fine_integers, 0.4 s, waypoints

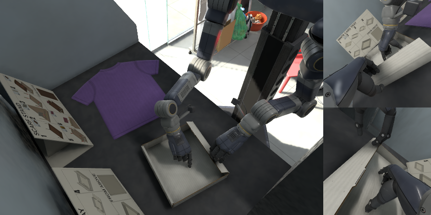R 525 54 773, 1 1 -100, 21 98 1, 71, tips 15 -12 123, 15 104 124, 6 44 75, -10 40 66, -21 39 60. L 430 160 843, 16 -3 -99, -97 18 -16, 37, tips 15 -21 125, 21 -72 125, 4 -74 125, -12 -74 122, -27 -76 109. Base. Camera 841 357 1738, -34 -47 -82, -77 64 -4
52527,5414,77298,3354,31153,100,7087,1501,-1206,12303,1525,10356,12433,595,4405,7487,-1001,4006,6637,-2140,3890,5962,43036,15997,84346,-19318,23322,-1879,3726,1499,-2062,12458,2073,-7188,12539,377,-7389,12513,-1217,-7387,12173,-2718,-7585,10938,0,0,0

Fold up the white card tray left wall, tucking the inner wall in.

52406,5287,76204,3496,31306,-66,5609,1412,121,12581,1511,9201,12727,596,4414,7487,-1009,4009,6571,-2149,3920,5939,44012,15858,83486,-19534,24125,-656,4099,1510,-2057,12459,2167,-7414,12523,374,-7914,12618,-1220,-7381,12175,-2725,-7565,10938,8,0,-1
